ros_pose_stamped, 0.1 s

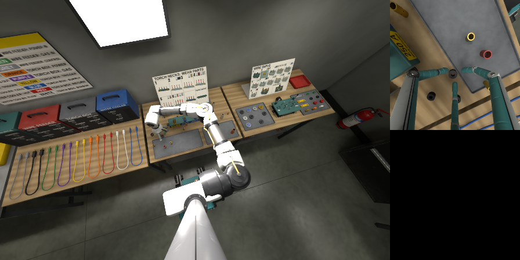R 514 131 35, 0 0 -100, -44 90 0, 40, tips 0 -27 199, 23 13 200, -23 13 200. Base. Camera 47 -21 1083, 38 -12 -92, -30 -95 0
pose: {position: {x: 0.5139, y: 0.1313, z: 0.0353}, orientation: {x: -0.224, y: 0.975, z: 0.000, w: 0.002}}
gripper: {position: 0.0402}
thumb: {thumb_x: 0.0000, thumb_y: -0.0266, thumb_z: 0.1993}
index: {index_x: 0.0230, index_y: 0.0131, index_z: 0.1998}
middle: {middle_x: -0.0230, middle_y: 0.0131, middle_z: 0.1998}
base: {forward: 0.0000, left: 0.0000, turn_left: 0.000}

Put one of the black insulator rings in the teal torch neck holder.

pose: {position: {x: 0.5175, y: 0.1318, z: 0.0223}, orientation: {x: -0.224, y: 0.975, z: 0.000, w: 0.002}}
gripper: {position: 0.0401}
thumb: {thumb_x: 0.0000, thumb_y: -0.0272, thumb_z: 0.1996}
index: {index_x: 0.0229, index_y: 0.0130, index_z: 0.1998}
middle: {middle_x: -0.0229, middle_y: 0.0130, middle_z: 0.1998}
base: {forward: 0.0000, left: 0.0001, turn_left: 0.000}
